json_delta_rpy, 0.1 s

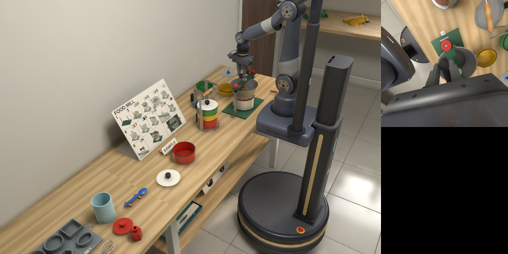R 363 -44 269, 0 1 -100, 99 -14 0, 25. Base. Camera -469 1530 1182, 50 -64 -59, -81 -58 -5

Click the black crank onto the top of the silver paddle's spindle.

{"arm": {"position": {"x": 10.0, "y": -23.6, "z": 7.6}, "rotation": {"roll": 0.0, "pitch": -0.1, "yaw": 2.8}, "grip": 0.00}}
